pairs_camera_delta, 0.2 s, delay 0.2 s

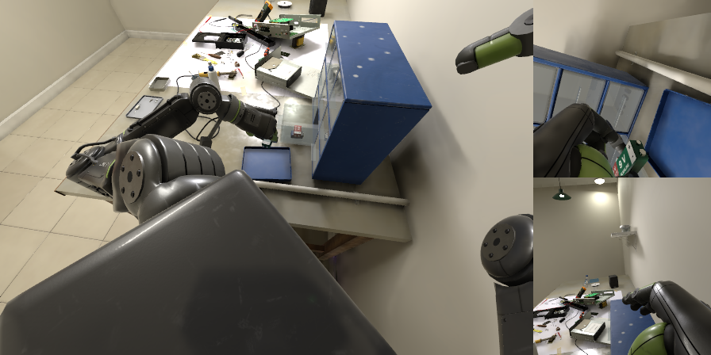R 164 -126 112, -48 -25 84, 52 -85 5, 96, tips 15 -12 123, 21 106 124, 4 106 125, -13 107 122, -28 104 102. L 6 -121 557, 27 9 96, -91 -29 29, 12, tips 15 -27 124, 15 -63 125, 6 -45 63, -10 -43 56, -22 -42 51. Camera 1272, 0 -52 -85

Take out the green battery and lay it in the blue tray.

R: position x=+0 y=+0 z=+1 rotation rx=+0.0 ry=+0.0 rz=+0.1 | L: position x=-14 y=+45 z=+41 rotation rx=-0.2 ry=+0.7 rz=+2.5 grip=-12 thumb thumb_x=+1 thumb_y=-15 thumb_z=-4 index index_x=+2 index_y=+13 index_z=-4 middle middle_x=+0 middle_y=+0 middle_z=+0 ring ring_x=+0 ring_y=+0 ring_z=+0 little little_x=+1 little_y=+1 little_z=+1
